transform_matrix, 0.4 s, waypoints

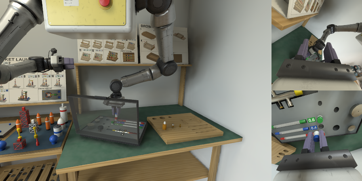R 239 -23 95, 0 -1 -100, 19 98 -1, 17. L 255 250 391, 47 -88 0, -76 -41 50, 47. Base. Camera -562 -199 422, 97 7 -22, 7 -100 2
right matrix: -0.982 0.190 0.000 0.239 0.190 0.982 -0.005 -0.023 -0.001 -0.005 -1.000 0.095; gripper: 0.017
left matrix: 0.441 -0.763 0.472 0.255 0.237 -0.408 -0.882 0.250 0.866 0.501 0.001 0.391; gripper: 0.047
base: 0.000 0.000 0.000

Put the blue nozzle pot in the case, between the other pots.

right matrix: -0.984 0.180 0.005 0.244 0.180 0.984 0.001 -0.009 -0.005 0.002 -1.000 0.069; gripper: 0.012
left matrix: 0.441 -0.763 0.472 0.255 0.238 -0.408 -0.882 0.250 0.865 0.501 0.002 0.391
